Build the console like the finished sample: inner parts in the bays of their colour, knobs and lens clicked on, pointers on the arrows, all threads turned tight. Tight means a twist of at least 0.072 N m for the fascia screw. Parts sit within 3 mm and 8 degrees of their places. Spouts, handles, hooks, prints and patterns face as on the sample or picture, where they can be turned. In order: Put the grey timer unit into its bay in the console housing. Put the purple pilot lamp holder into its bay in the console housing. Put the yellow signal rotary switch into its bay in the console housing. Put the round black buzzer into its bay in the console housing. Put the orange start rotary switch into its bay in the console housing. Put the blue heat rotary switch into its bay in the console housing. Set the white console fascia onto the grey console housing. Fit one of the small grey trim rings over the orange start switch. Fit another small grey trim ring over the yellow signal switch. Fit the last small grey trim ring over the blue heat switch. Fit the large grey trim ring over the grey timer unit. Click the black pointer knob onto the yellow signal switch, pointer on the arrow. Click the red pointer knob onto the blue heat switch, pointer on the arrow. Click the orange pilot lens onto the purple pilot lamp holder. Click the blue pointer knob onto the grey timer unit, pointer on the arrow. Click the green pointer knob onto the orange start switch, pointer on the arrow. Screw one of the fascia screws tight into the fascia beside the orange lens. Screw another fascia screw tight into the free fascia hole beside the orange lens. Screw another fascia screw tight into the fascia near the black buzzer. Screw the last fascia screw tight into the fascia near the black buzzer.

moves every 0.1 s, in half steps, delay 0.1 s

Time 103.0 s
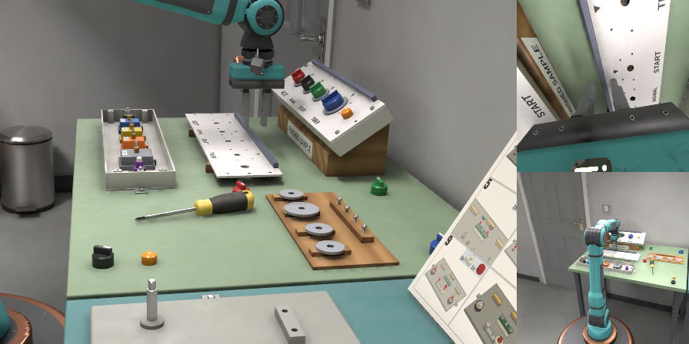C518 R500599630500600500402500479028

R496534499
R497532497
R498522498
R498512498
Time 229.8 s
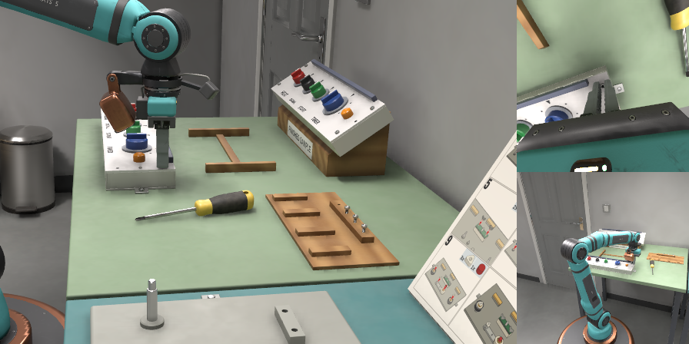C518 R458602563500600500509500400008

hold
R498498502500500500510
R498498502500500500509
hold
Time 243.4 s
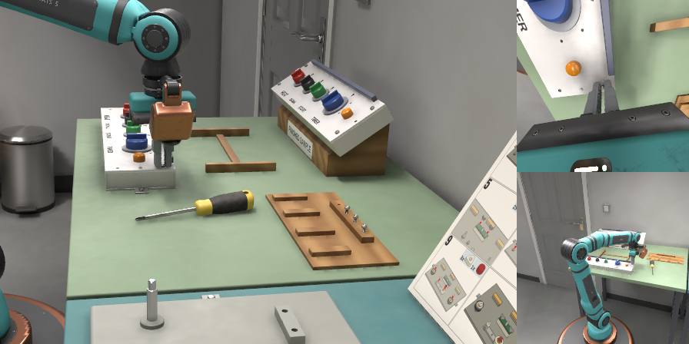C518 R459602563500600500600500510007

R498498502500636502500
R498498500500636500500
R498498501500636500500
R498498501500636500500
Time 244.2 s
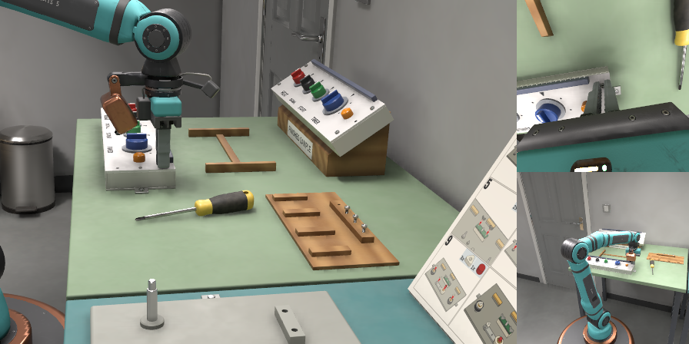C518 R459602563500600500520500402007

R498498502502514500500
hold
hold
R498498502500500500510
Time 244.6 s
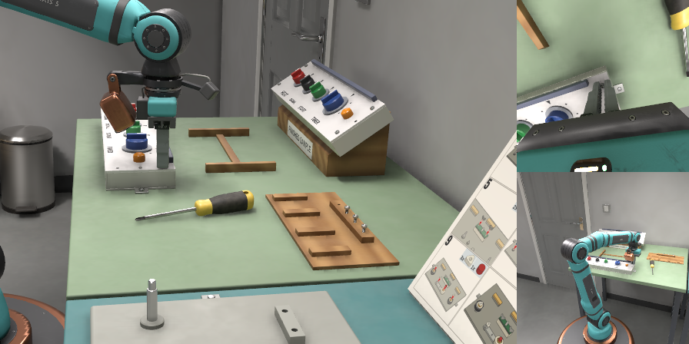C518 R459602563500600500509500400007

hold
hold
R500498500500480500500
R500498500500448500500
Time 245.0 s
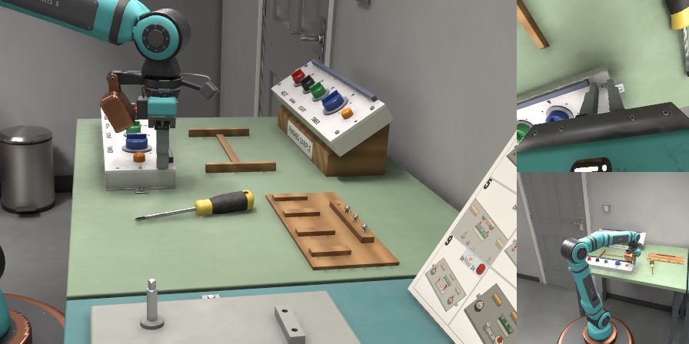C518 R459602564500600500511500401017

R498498500500414500500
R498498500500388500500
R498498499500374500500
R498498499500368500500
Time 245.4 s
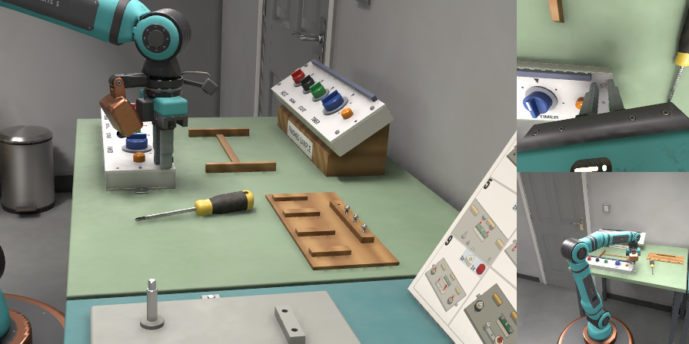C518 R459602563500600500566500425017

R497498500500366500500
R498498501500366500500
R498498501500366500500
R498498500500368500500
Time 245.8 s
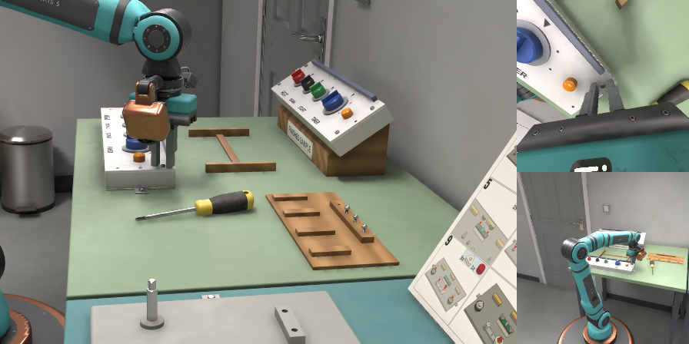C518 R459602563500600500600500496017

R498498500500368498500
R498498500500368498500
R497498501501366498500
R497498501500366500500
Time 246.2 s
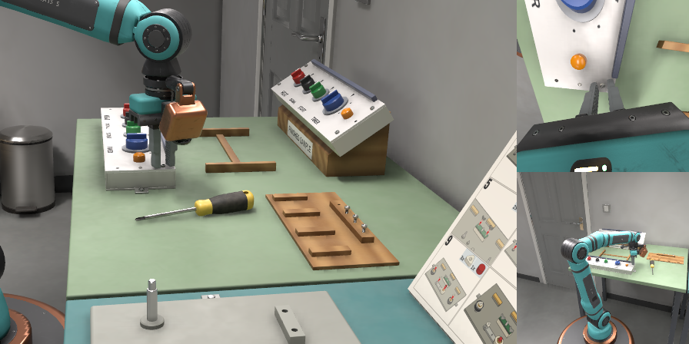C518 R459602563500600500579500562017

R497498500500366500500
R497498499500368500500
R500498500500378500500
R498498500500396500500
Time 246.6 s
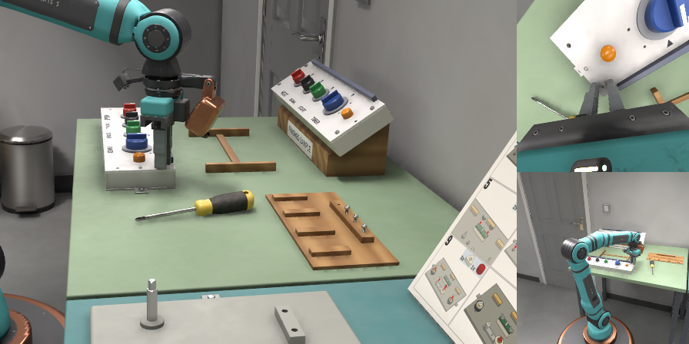C518 R458602563500600500500500600017

R500498500500424500500
R498498500500452500483
R498498499500474500500
hold
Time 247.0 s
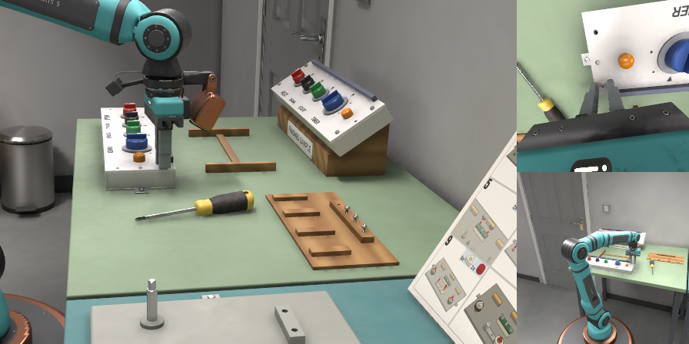C518 R459602563500600500464500593008

hold
hold
R497498501500520500500
R497498501500552500500
R497498501500588500500
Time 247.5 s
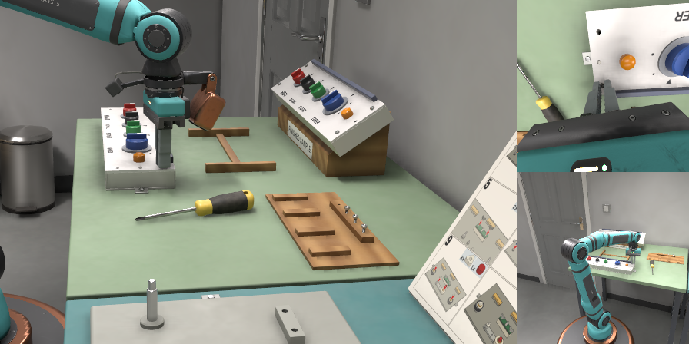C518 R459602563500600500465500594008

R498498501500614500500
R498498502500630500500
R498498502500636500500
R498498500500638500500
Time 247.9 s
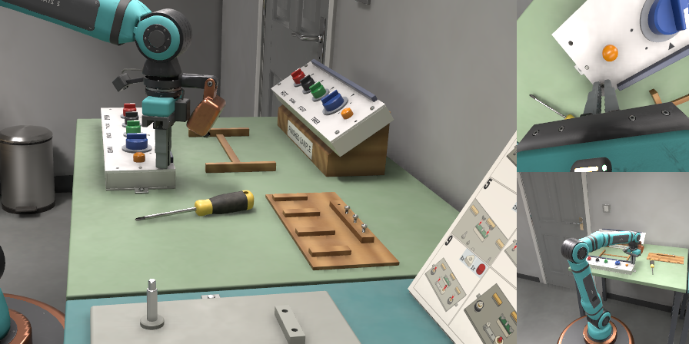C518 R459602563500600500524500597008

R498498501500638500500
R498498501500638500500
R499498502500636500500
R499498502500636500500
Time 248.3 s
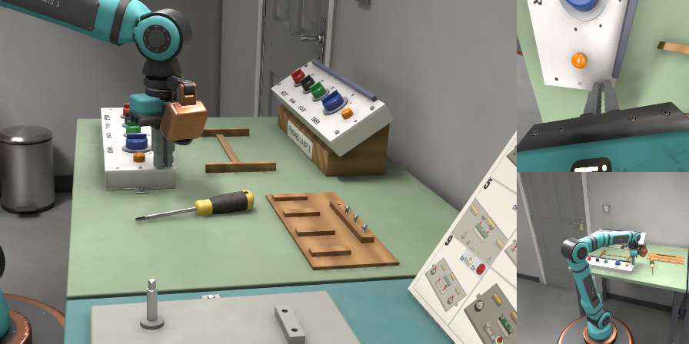C518 R459602563500600500588500547008

R499498502500636500500
R498498502500636500500
R498498502500636500500
R499498503500626500500
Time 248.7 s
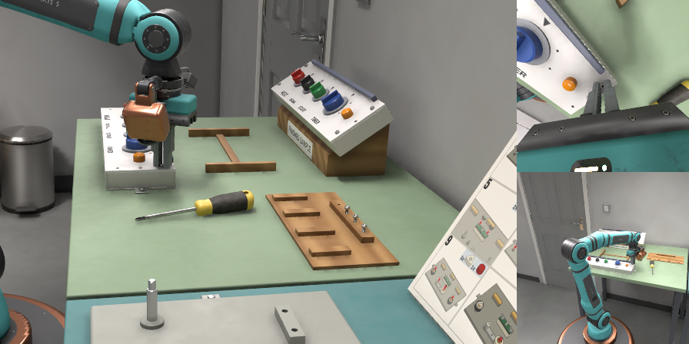C518 R458602563500600500590500457008

R498498501500608500500
R499498501500574500500
R497498500500540500500
hold
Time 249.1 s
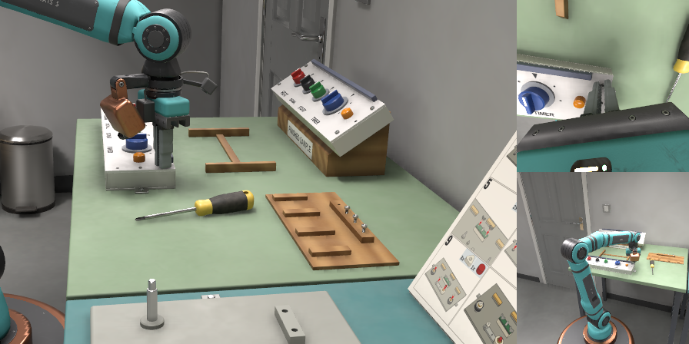C518 R459602563500600500550500414008

hold
hold
R497498501500500500510
hold
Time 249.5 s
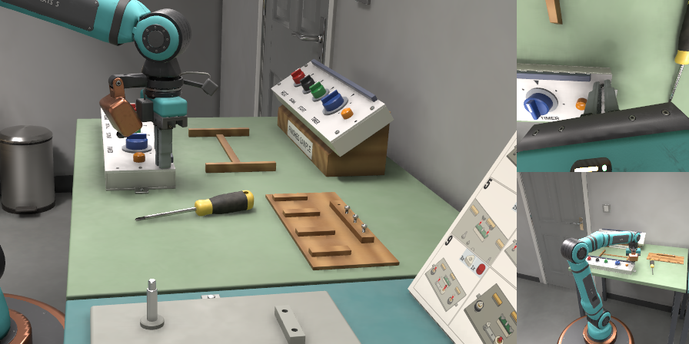C518 R459602563500600500547500412013

hold
hold
R500498500500492500500
R500498500500464500500
R497498501500428500500
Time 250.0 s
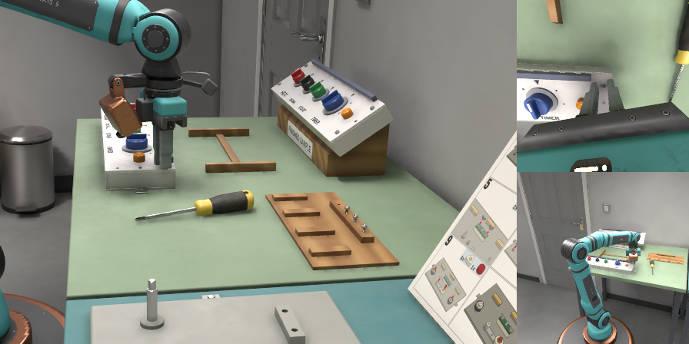C518 R459602563500600500550500413017

R497498501500396500500
R497498500500376500500
R500498500500368500500
R498498501500366500500
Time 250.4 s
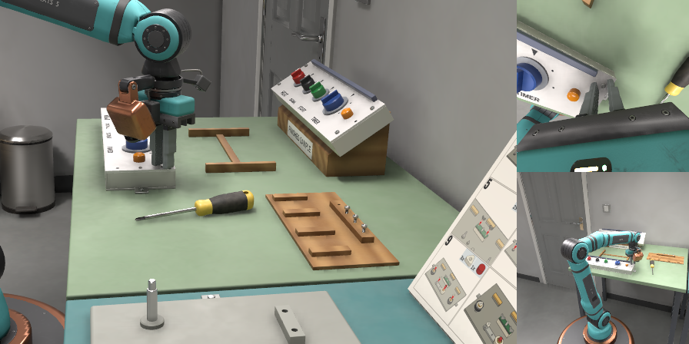C518 R459602563500600500591500458017

R498498501500366500500
R496498500500364498500
R498498500500364498500
R498498499501366498500
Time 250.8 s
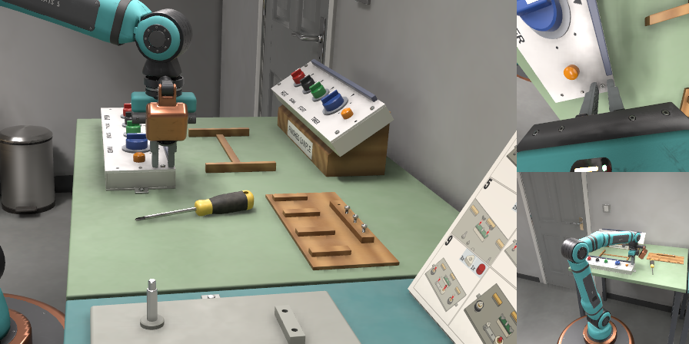C518 R459602564500600500592500538017

R498498499500378500500
R498498499500394500500
R498498501500422500500
R498498501500450500483
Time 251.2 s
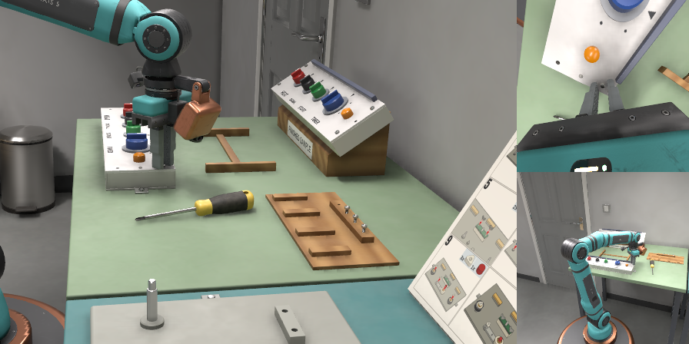C518 R459602563500600500550500587017

R498498501500476500500
R498498501500490500500
hold
hold
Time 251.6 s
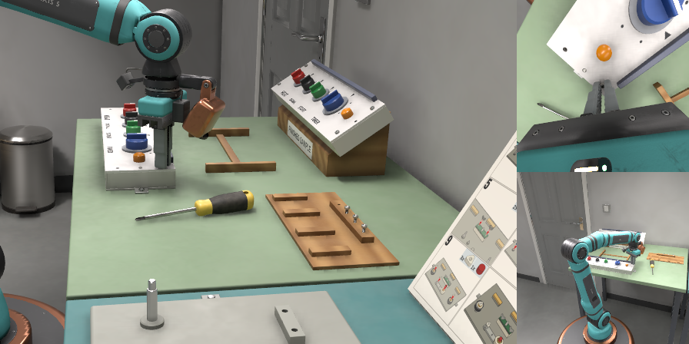C518 R459602563500600500529500596007

R498498501500524500500
R498498501500560500500
R498498501500596500500
R498498501499618498500
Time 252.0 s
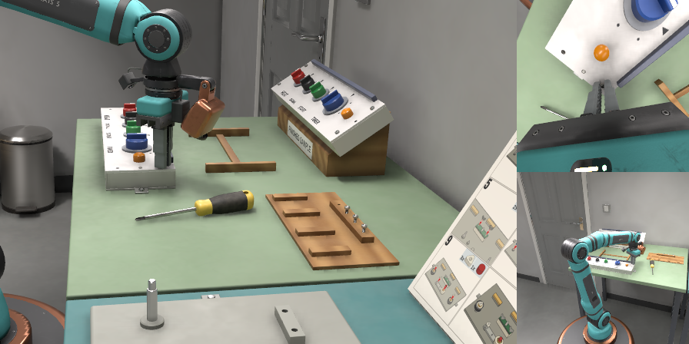C518 R459602563499600500548500588008

R498498501499628498500
R499498501500632500500
R499498502500632500500
R500498500500634500500
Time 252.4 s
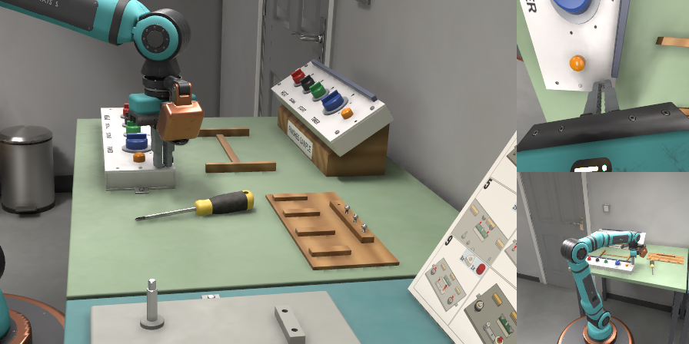C518 R458602564500600500595500530007

R498498500500634500500
R498498500500634500500
R498498500500632500500
R498498501500618500500
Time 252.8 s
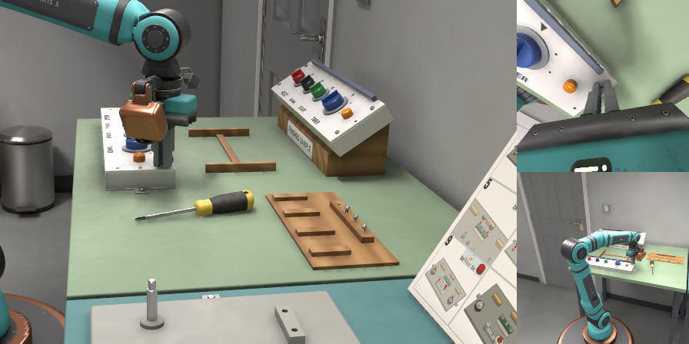C518 R459602563500600500592500461008

R498498501500600500500
R499498501501566501500
hold
hold
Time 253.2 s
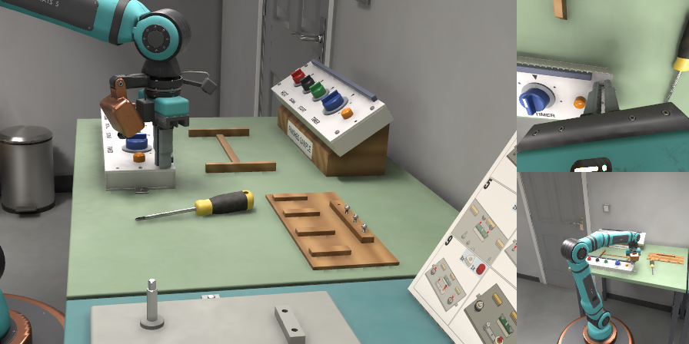C518 R459602563500600500549500413008

R497498501500502500500
hold
hold
R497498501500502500510
hold
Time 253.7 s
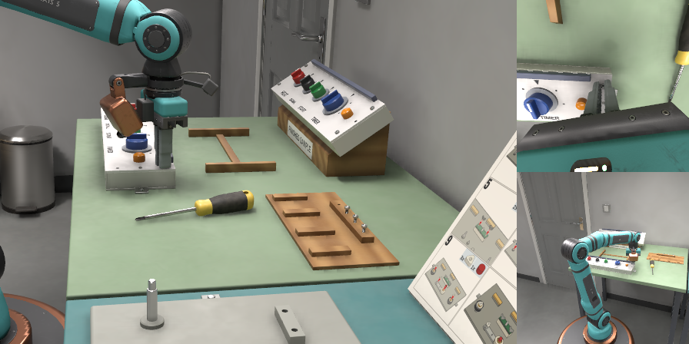C518 R459602563500600500548500412017

hold
hold
R500486500
R504474497500496500500
R521466491500480500500
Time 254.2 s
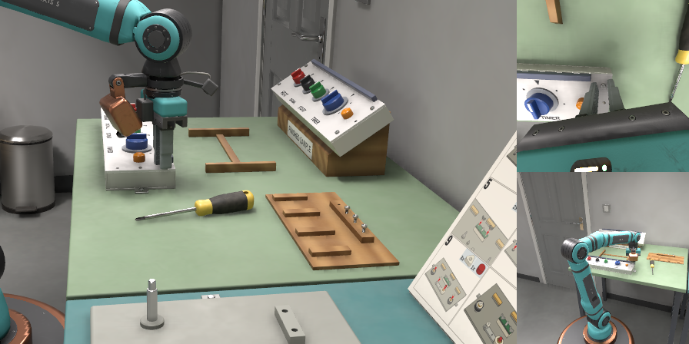C518 R459601564500600500547500412017

R543466480500460500500
R577474466500434500500
R606484453500412500500
R627492445500392500500
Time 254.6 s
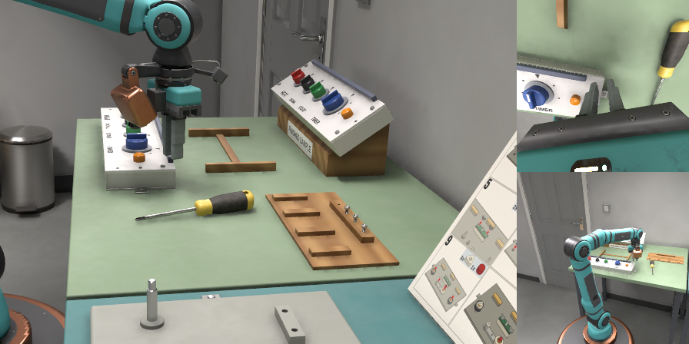C518 R468595560499600500569500428017

R636496439499384499504
R640494437501378497500
R643494436501378497500
R644494437500378498500
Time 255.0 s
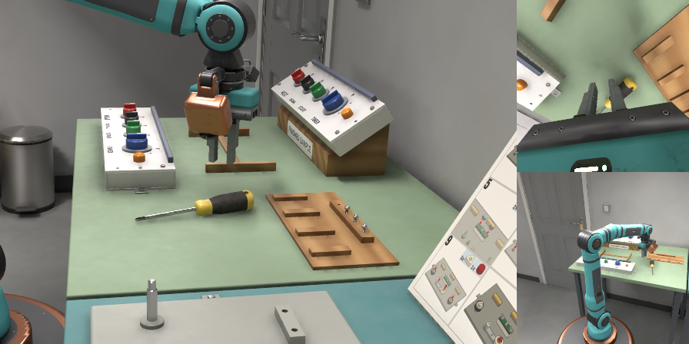C518 R489595550499600500598501480021

R641494437500378498500
R637494439498382498500
R629494442499388497500
R617496449499400497500
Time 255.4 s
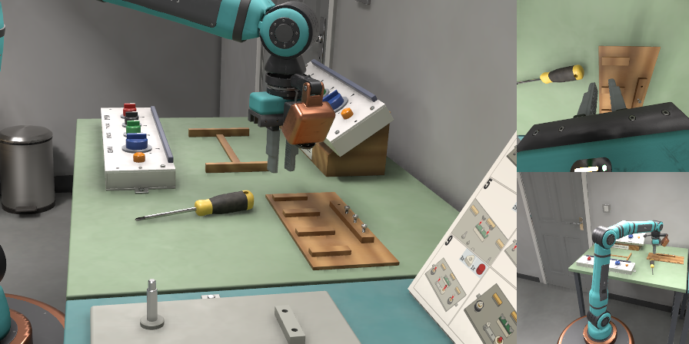C518 R514594539499600500586500552021

R600498457501414498500
R580504464500432500500
R561510473499446498500
R538514483499466498500
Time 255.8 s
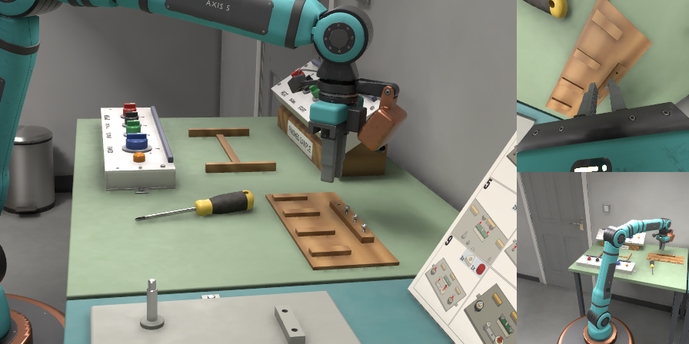C518 R533594531499600500545500589021

R520514492499480498500
R506510498
hold
hold
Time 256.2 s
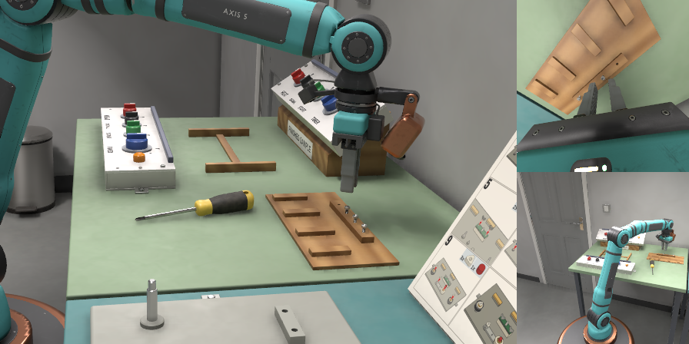C518 R538597528500600500530500595021

hold
R498508501
R500518500
R501532502
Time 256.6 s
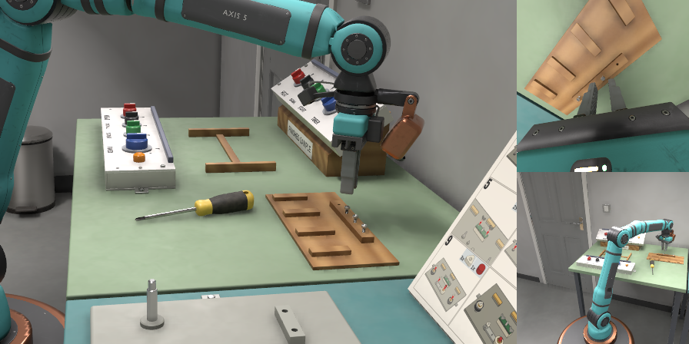C518 R538598528500600500530500595021

R499536503
R499532503
R498520501
R498510501
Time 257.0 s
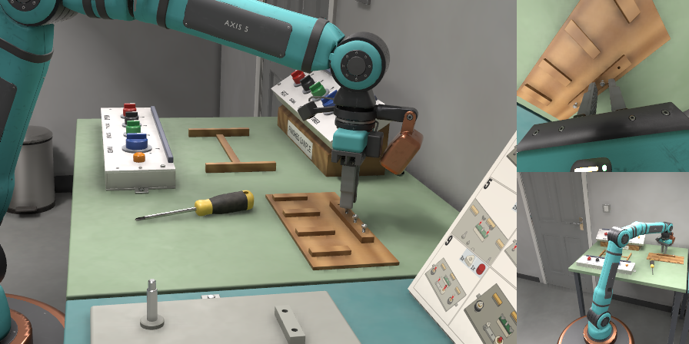C518 R538605529500600500530500595021

hold
hold
R498498501500500500478
hold
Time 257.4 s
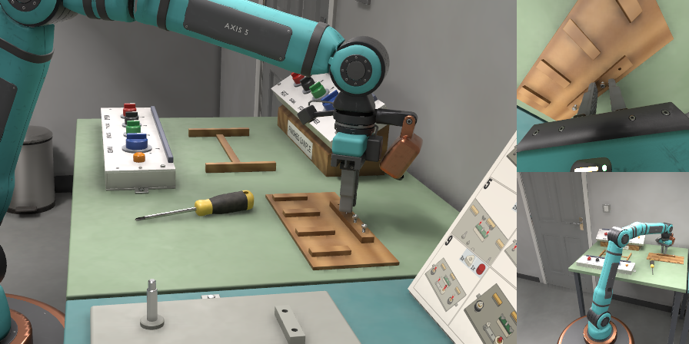C518 R538605529500600500530500595021

hold
hold
hold
hold
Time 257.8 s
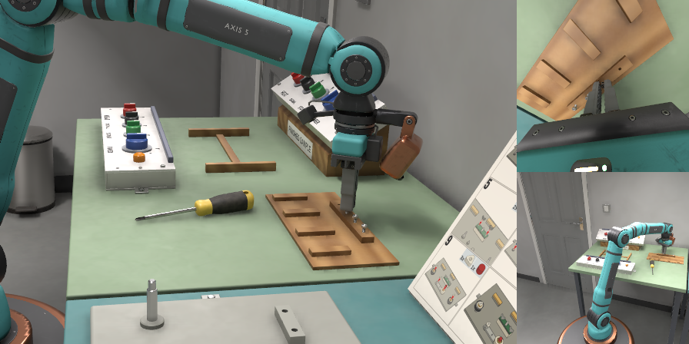C518 R538605529500600500530500595007

R498488501
R498478501
R499468503
R495464504
